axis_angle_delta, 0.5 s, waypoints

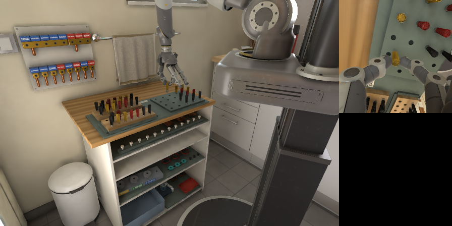R 534 -380 113, -5 2 -100, -97 25 5, 12, tips 0 -18 176, 30 115 165, 0 17 178, -30 117 164. Base. Camera 63 660 485, 36 -82 -45, -91 -40 1

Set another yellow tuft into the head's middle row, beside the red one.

position: 1.9 11.8 0.6; rotation: 0.01 0.06 -1.00 6.4; gripper: 0.0; thumb: 0.0 0.3 -0.1; index: 0.0 -0.4 0.2; middle: 0.0 -0.5 -0.2; ring: 0.0 -0.6 0.4
base: 0.0 0.0 0.0
